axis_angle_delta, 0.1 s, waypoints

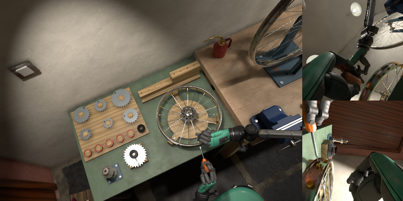R 554 -24 148, 83 36 -42, -24 92 31, 0, tips 21 44 80, 18 48 124, 6 44 75, -10 40 66, -23 39 60. L 435 17 53, 91 -35 23, 37 39 -84, 11, tips 14 -32 124, 23 -58 125, 6 -58 125, -10 -43 56, -22 -41 51. Base. Camera 387 207 1181, 39 -13 -91, -54 -83 -11

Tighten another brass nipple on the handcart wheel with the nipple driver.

right position: 0.0 0.0 0.0; thumb: 0.0 0.0 0.0; index: 0.0 0.1 0.0; middle: 0.0 0.0 0.0; ring: 0.0 0.0 0.1; little: 0.0 0.0 0.0
left position: 0.1 -0.1 0.1; rotation: -0.92 0.39 -0.08 1.5; gripper: 0.0; thumb: 0.2 -2.0 -0.7; index: -0.3 1.2 -0.5; middle: -0.1 0.8 -0.3; ring: 0.0 0.0 0.0; little: 0.0 0.0 0.0
base: 0.0 0.0 0.0
